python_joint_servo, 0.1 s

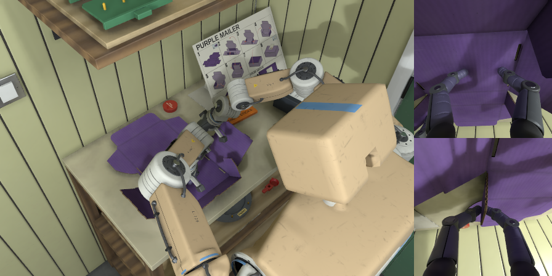R joints 99 13 -120 70 -39 -6 58, 608 -131 48, 53 19 -83, -11 98 16, 0, tips 0 -9 145, 0 6 146. L joints 101 -13 -120 64 -62 10 80, 473 35 19, 21 1 -98, -1 100 1, 56, tips 0 36 146, 0 -36 146. Torso joints 482. Base. Camera -123 451 1053, 50 -45 -74, -67 -75 0
right.servo_j([1.725, 0.225, -2.103, 1.227, -0.676, -0.113, 1.005])
right.gripper.move(0.000)
right.move_thumb(0.000, -0.009, 0.145)
right.move_index(0.000, 0.006, 0.146)
left.servo_j([1.760, -0.219, -2.103, 1.121, -1.085, 0.169, 1.402])
left.gripper.move(0.056)
left.move_thumb(0.000, 0.036, 0.146)
left.move_index(0.000, -0.036, 0.146)
torso.move(0.482)
base.move(0.000, 0.000, 0.000)

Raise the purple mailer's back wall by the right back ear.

right.servo_j([1.771, 0.239, -2.077, 1.310, -0.752, -0.124, 1.060])
right.move_thumb(0.000, -0.001, 0.142)
right.move_index(0.000, -0.007, 0.140)
left.servo_j([1.739, -0.254, -2.127, 1.080, -1.092, 0.178, 1.396])
left.gripper.move(0.075)
left.move_index(0.000, -0.055, 0.148)
